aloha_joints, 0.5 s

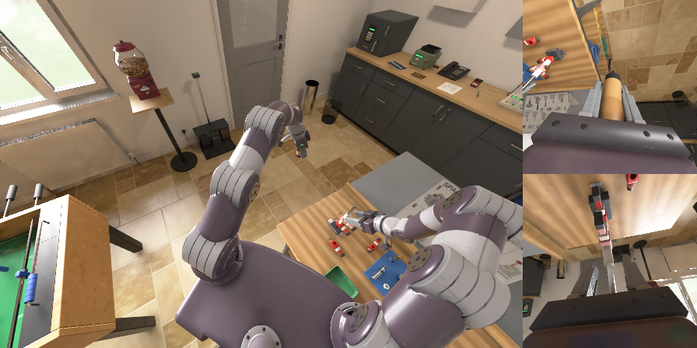R joints 19 51 22 97 -89 -38 17, 486 -189 193, 34 53 -77, -83 55 1, 46. L joints 0 53 5 66 23 45 -69, 633 123 327, 21 -28 -94, 81 59 0, 31. Torso joints 941. Base. Camera 11 32 959, 53 27 -80, 44 -90 0
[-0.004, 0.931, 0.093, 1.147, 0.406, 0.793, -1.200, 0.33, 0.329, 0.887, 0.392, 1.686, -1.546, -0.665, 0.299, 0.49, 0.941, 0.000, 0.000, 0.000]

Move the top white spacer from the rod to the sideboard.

[-0.003, 0.929, 0.094, 1.149, 0.407, 0.793, -1.201, 0.23, 0.272, 0.977, 0.404, 1.592, -1.463, -0.667, 0.274, 0.06, 0.941, 0.000, 0.000, 0.000]
